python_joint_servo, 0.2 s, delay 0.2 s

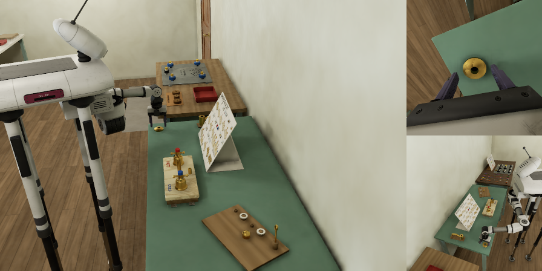R joints -97 90 96 98 91 84 114, 589 388 35, -1 0 -100, 90 -43 -1, 74. Torso joints 673. Base. Camera -46 -1555 1027, 39 79 -47, 89 -45 -3
arm.servo_j([-1.689, 1.563, 1.678, 1.713, 1.593, 1.474, 1.989])
arm.gripper.move(0.074)
torso.move(0.673)
base.move(0.000, 0.000, 0.000)

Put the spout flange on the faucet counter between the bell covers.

arm.servo_j([-1.690, 1.539, 1.707, 1.714, 1.625, 1.442, 1.984])
